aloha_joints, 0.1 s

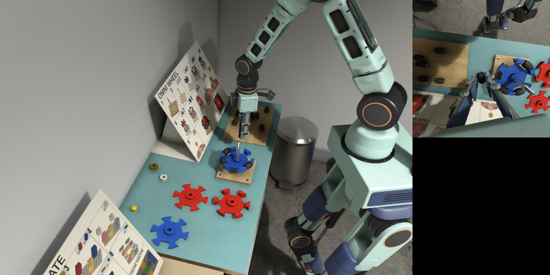R joints 40 32 -2 121 2 27 -44, 335 -274 96, 0 0 -100, 0 100 0, 21. Torso joints 409. Base. Camera 603 796 996, -10 -76 -65, -99 12 0
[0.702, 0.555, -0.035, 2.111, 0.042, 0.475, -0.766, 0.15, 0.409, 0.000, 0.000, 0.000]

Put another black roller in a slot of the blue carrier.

[0.624, 0.540, -0.077, 2.131, 0.088, 0.473, -0.608, 0.00, 0.409, 0.000, 0.000, 0.000]
